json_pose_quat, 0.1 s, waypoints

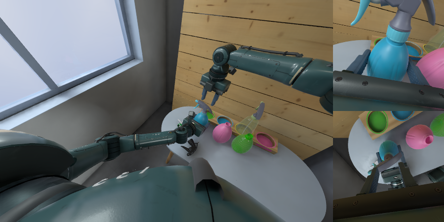R 558 -69 225, 0 0 -100, -57 -82 0, 46. L 559 -70 72, 83 -47 -30, -49 -87 1, 80. Base. Camera 107 21 580, 67 18 -72, 26 -97 0
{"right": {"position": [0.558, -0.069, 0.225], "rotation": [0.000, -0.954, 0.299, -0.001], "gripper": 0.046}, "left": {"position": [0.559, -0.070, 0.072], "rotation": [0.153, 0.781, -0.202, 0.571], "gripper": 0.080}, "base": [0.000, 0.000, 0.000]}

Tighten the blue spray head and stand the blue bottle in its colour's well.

{"right": {"position": [0.558, -0.069, 0.224], "rotation": [0.001, -0.986, 0.165, -0.001]}, "left": {"position": [0.558, -0.070, 0.072], "rotation": [0.153, 0.779, -0.201, 0.573], "gripper": 0.075}}
